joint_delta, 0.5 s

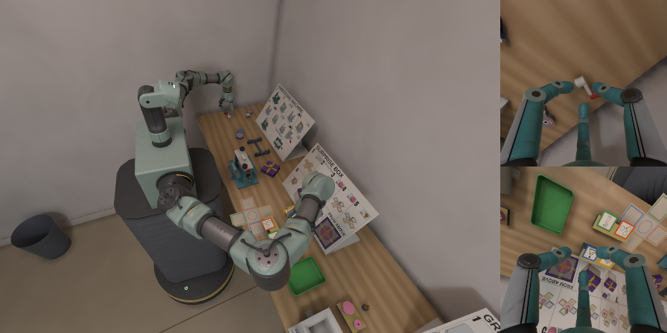R joints 118 58 -112 105 -110 108 100, 463 -337 221, 0 0 -100, 0 100 0, 44, tips 0 -30 146, 26 15 147, -26 15 147. L joints 92 78 -106 65 -112 93 126, 410 661 64, 0 1 -100, -97 23 0, 35, tips 0 23 147, 23 -13 146, -23 -13 147. Torso joints 387. Base. Camera 122 -667 1008, 22 63 -75, 96 -29 4

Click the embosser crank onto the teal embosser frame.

R500500500500500500500501t500501500i500500500m500500500 L426477506466557426492499t500500500i500500500m500500500 B500500500
